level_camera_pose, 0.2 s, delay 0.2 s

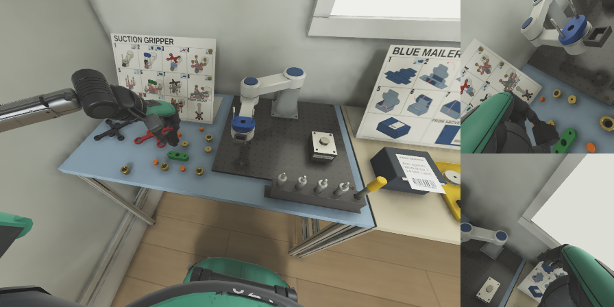R 289 -16 289, 1 100 0, 19 0 98, 96, tips 15 -12 123, 21 106 124, 4 106 125, -13 107 122, -28 104 102. L -186 360 347, -10 99 5, -50 -1 -87, 16, tips 15 -25 124, 15 -67 125, 6 -45 63, -10 -41 57, -21 -41 51. Base. Head 11 45. Camera 482, -2 80 61, 100 3 0
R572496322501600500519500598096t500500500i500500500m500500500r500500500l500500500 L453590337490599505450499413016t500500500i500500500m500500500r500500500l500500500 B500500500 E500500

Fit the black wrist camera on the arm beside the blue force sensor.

L473583335496599512416504445001t501485497i502515496r500499499
